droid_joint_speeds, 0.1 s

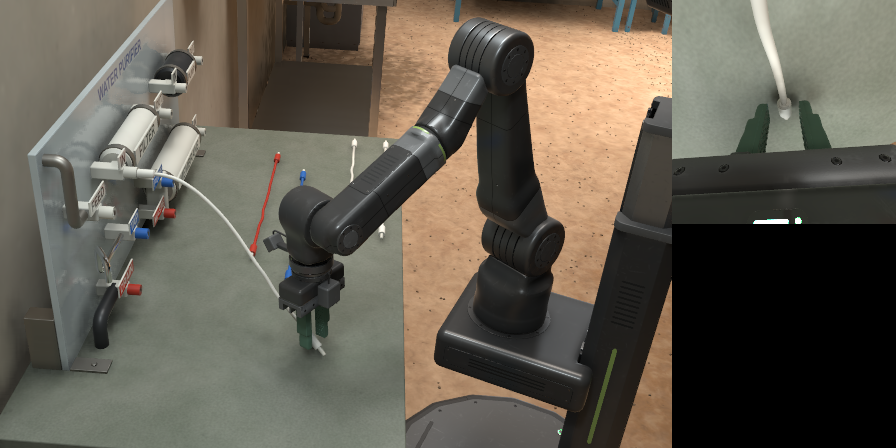R joints -66 31 86 5 64 -104, 293 415 33, -7 1 -100, -20 -98 0, 30. Torso joints 292. Base. Camera -177 1373 890, 36 -78 -52, -90 -44 5

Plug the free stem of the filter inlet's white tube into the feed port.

[0.00, 0.00, 0.01, 0.00, -0.01, -0.01, 0.72, 0.000, 0.000, 0.000, 0.00]
